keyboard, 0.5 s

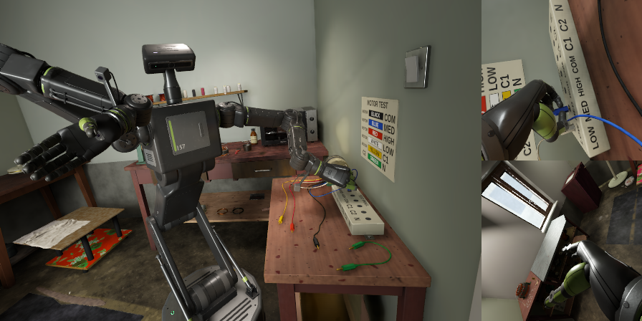R -317 46 385, 24 13 -96, -94 28 -20, 96, tips 15 -12 123, 21 106 124, 4 106 125, -13 107 122, -28 104 102. L 375 394 827, 73 58 35, -45 2 90, 2, tips 17 -34 107, 19 -56 108, 7 -45 63, -10 -43 56, -22 -42 51. Base. Camera 449, -3 27 96, 99 13 0

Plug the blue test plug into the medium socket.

L> f8 w1 x2
